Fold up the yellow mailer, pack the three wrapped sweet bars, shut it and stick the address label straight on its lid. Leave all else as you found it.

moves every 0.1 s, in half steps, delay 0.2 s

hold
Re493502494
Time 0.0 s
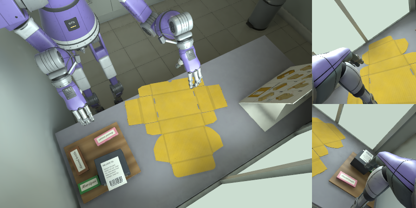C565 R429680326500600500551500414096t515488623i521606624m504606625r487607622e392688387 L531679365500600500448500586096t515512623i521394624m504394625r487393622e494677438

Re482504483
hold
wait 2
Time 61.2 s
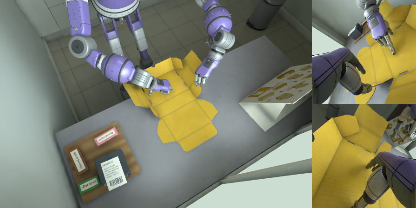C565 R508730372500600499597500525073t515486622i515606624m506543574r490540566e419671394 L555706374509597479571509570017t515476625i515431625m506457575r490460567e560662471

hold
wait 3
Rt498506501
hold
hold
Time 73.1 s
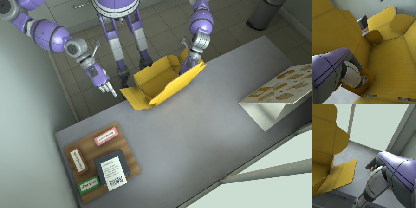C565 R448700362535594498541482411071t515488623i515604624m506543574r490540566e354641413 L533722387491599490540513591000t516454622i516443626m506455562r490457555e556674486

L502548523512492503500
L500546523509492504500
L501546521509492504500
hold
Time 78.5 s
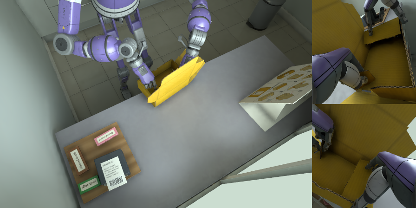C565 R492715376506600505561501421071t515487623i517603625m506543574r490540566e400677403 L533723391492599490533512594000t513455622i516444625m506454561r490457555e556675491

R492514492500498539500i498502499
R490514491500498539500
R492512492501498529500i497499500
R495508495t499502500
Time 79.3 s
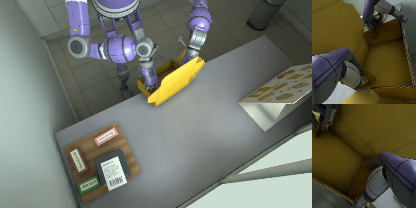C565 R489717375470595505555522419071t516489623i517608623m506543574r490540566e416675398 L533723391492599490533512594000t513455622i516444625m506454561r490457555e556675491

Ri497497501
hold
R495510497t500500499
R492518498
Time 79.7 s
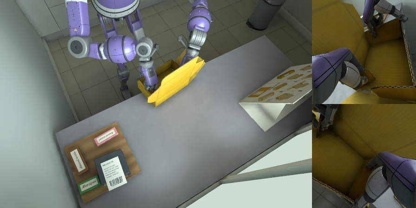C565 R489717375470595505555522420071t515489623i515607623m506543574r490540566e416675398 L533723391492599490533512594000t513455622i516444625m506454561r490457555e556675491

R492524500
R492526500501502502500t500499500i499499500
R492522498t500499501
R494522499
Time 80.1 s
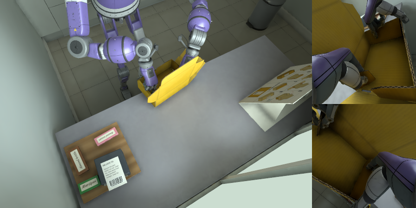C565 R489719375470595505555522419070t515489622i514604624m506543574r490540566e415676399 L533723391492599490533512594000t513455622i516444625m506454561r490457555e556675491

R494524500
R493528502t501504501i499503499
R493530502
Rt502506502i500504498
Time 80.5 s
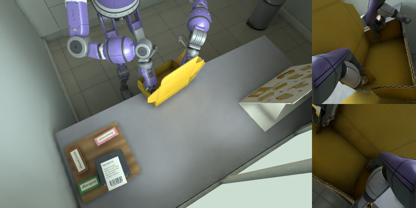C565 R488720375470595504555520419074t514484621i515602625m506543574r490540566e414676399 L533723391492599490533512594000t513455622i516444625m506454561r490457555e556675491

Rt502506502
Ri499504498
Rt502507502i499505498
hold
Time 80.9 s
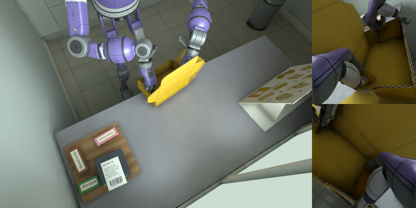C565 R488720375470595503555520419073t514485622i515603625m506543574r490540566e414677400 L533723391492599490533512594000t513455622i516444625m506454561r490457555e556675491

R494522500505500505500t502507502i499506497
R494512499502500507500t502506502r499500501e501496494
R497502497502500509500t502506502
R497494495500500508500
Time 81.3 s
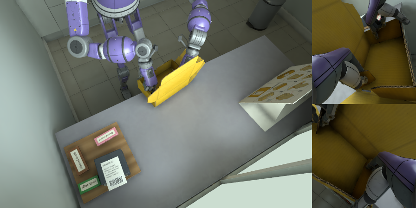C565 R488720375470595503555520419071t515488623i516604624m506543574r490540566e415677399 L533723391492599490533512594000t513455622i516444625m506454561r490457555e556675491

R498494493495500511500t501504501i498505498
R496498491490498514500t500501500
R496504493489498518500r501500499
R496506493489496520500t499500499i497502498
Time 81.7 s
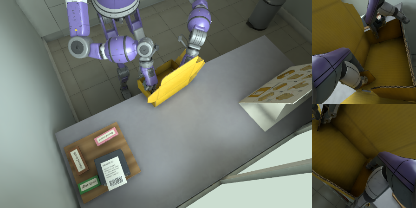C565 R488719375464593501555522420068t517491624i516606624m506543574r489540567e416675398 L533723391492599490533512594000t513455622i516444625m506454561r490457555e556676491

R495512495492498514500t499500500
R493518494t499499499i497500499
R493522496i497499500
R493522496i497497501
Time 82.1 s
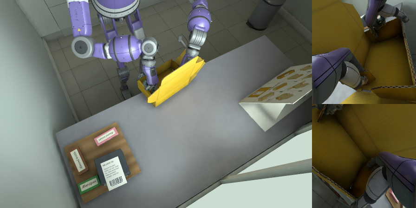C565 R487719375454589493555522420070t516491623i516609622m506543574r490540566e420675397 L533723391492599490533512594000t513455622i516444625m506454561r490457555e556675491

R493522496t500503501 L499544512
R493524496i497495502 L499540510
R490528498i496494502r499500500 L500534506
R490532498t502505502 L501530504
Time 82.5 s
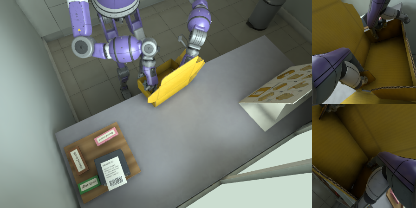C565 R486721375454589492556522420072t514489622i516610622m506543574r491540566e419675398 L533723391492599490533512594000t513455622i516444625m506454561r490457555e556675491

Ri496494502r499500501 L503526503
Rt503505502i496494502 L504522501
Rt503505501i496493502r499501501 L504520501
hold
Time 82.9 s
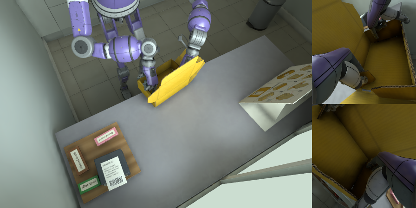C565 R487721374455589491556520420073t513487622i516608623m506543574r491540565e419675398 L533723391492599491533511594000t513455622i516444625m506454562r490457555e556675490

Rt504504501i496493502
Rr498501502
Ri495493502
hold
Rr499501503
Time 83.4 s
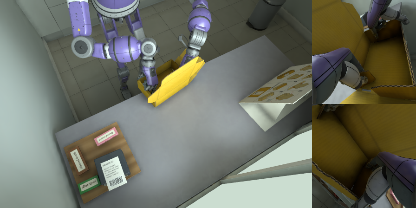C565 R487721374456589491556519419071t515489622i516607623m506543574r490540565e419676398 L533723391492599492533510594000t513455622i516444625m506454562r490457555e556675490

Ri494492502
Rm500501500
Rr499502503
Ri494491502
Rt502503501
Ri493491502m499500500
hold
Rr499502503
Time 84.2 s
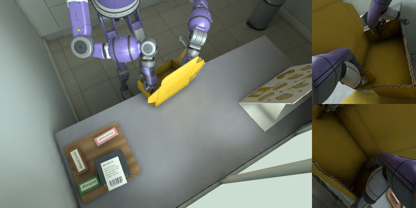C565 R487721374456589490556519419070t515489623i516606624m506544574r490540566e419676398 L533723391492599492533510594000t513455622i516444625m506454562r490457555e556675490

hold
Rm501500500
Rr499502504
Rt502502500
Ri492491501r499503504
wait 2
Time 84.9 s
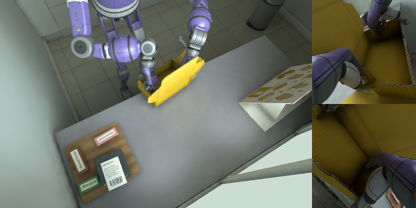C565 R487721374456589490556519420069t515490623i516606624m506544574r490540566e418676398 L533723391492599492533510594000t513455622i516444625m506454562r490457555e556675490

Rr498502504
hold
hold
Ri492490502
hold
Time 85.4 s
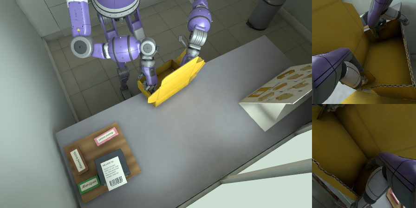C565 R487721375457590490557518420069t516491623i516606623m506544574r490540566e418676398 L533723391492599492533510594000t513455622i516444625m506454562r490457555e556675490

hold
Ri492490501
hold
hold
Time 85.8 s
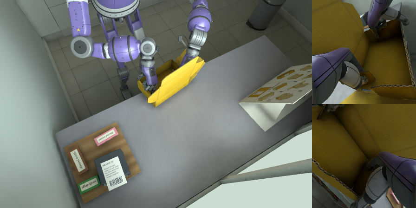C565 R486721375457590490557518420068t516491623i516606624m506544574r490540566e418676398 L533723391492599492533510594000t513455622i516444625m506454562r490457555e556675490

Rt500501500
hold
Ri492488502
Ri492486502r498502503
Ri492485502
R490532498i492484502
R490534499
R490536499
hold
R490538499
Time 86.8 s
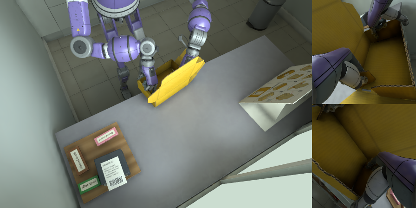C565 R487721374458590489557517419068t516492623i516606623m506544574r490540566e418676399 L533723391492599492533510594000t513455622i516444625m506454562r490457555e556675490

Ri491485502
Rm499499500
Rr498502504
hold
Ri491485502
Rm501501500
Ri490485502
hold
hold
hold
hold
hold
Rm500499500
hold
Rt500501500
hold
hold
Ri489484502r498503505
Rm500501500
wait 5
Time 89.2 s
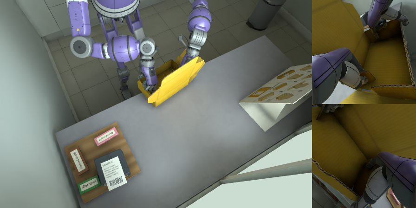C565 R487721374458590489557517419067t516492622i516605624m506544574r490540566e418676399 L533723392492599492533510594000t513455622i516445625m506454562r490457555e556675490

hold
hold
Ri488484501
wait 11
Ri487484501
hold
hold
Rt501500500
hold
hold
hold
hold
hold
R490534499510504511500
R490530499
R492524500510504509500i487484501 L504518499
R492520498510504509500 L504516499
R492516498510504509500 L504514499
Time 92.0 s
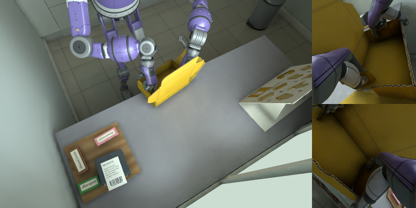C565 R487721375459590489557517420068t516491622i515605624m506544574r490540566e417676399 L533723391492599492533510594000t513455622i516445625m506454562r490457555e556675490

R493512496508506508500r499502504 L504512499
R493512496t499498501 L504510499
Rt499497501i491486501 L504508499
R488516497505506505500r500501501
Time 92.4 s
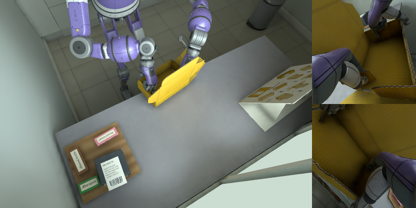C565 R487721375459591492558519421067t516492622i512603624m506544574r489541568e417676398 L533722391492599492533510594000t514455622i516445625m506454562r490457555e556675490

R488520497i494489501
R488524497r500500499
R488528499t501505501i495494500
R488530499505504505500t501506502i495495500r500500499
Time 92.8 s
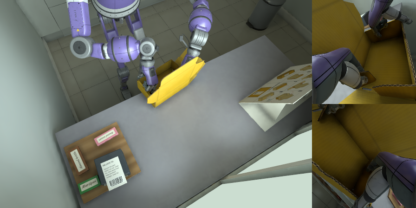C565 R487721375459591493557520421070t515485622i511596625m506544574r489542570e417676398 L534722391491599493533510594000t514456622i516445625m506455562r490457555e557675490

R485534500t502506502i496496500r500499499
R485536502t502506502r500499498
R485538502i497498500r500500499
R483538502t503508502
